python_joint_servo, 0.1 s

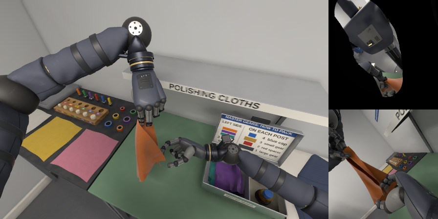R joints 25 47 -52 111 127 -34 2, 384 -10 257, -50 85 -16, 86 51 0, 35, tips 15 21 124, 24 72 125, 6 72 125, -10 40 66, -21 39 59. L joints 93 23 -75 90 132 -107 -85, 408 54 422, 0 0 -100, 96 27 0, 0, tips 14 -42 126, 24 -49 125, 7 -49 126, -10 -43 56, -22 -41 51. Torso joints 804. Head 0 43. Camera 133 0 721, 73 0 -68, 0 -100 0
right.servo_j([0.432, 0.820, -0.904, 1.929, 2.224, -0.596, 0.035])
right.gripper.move(0.035)
right.move_thumb(0.015, 0.021, 0.124)
right.move_index(0.024, 0.072, 0.125)
right.move_middle(0.006, 0.072, 0.125)
right.move_ring(-0.010, 0.040, 0.066)
right.move_little(-0.021, 0.039, 0.059)
left.servo_j([1.626, 0.396, -1.301, 1.563, 2.295, -1.874, -1.485])
left.gripper.move(0.000)
left.move_thumb(0.014, -0.042, 0.126)
left.move_index(0.024, -0.049, 0.125)
left.move_middle(0.007, -0.049, 0.126)
left.move_ring(-0.010, -0.043, 0.056)
left.move_little(-0.022, -0.041, 0.051)
torso.move(0.804)
head.move(0.000, 0.750)

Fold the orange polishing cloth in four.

right.servo_j([0.425, 0.822, -0.909, 1.945, 2.215, -0.583, 0.039])
right.gripper.move(0.036)
right.move_thumb(0.015, 0.022, 0.124)
right.move_index(0.024, 0.072, 0.126)
left.servo_j([1.626, 0.395, -1.301, 1.563, 2.295, -1.875, -1.485])
left.gripper.move(0.001)
left.move_thumb(0.018, -0.076, 0.110)
left.move_index(0.019, -0.035, 0.118)
left.move_middle(0.004, -0.033, 0.117)
left.move_ring(-0.011, -0.043, 0.056)
left.move_little(-0.021, -0.041, 0.052)
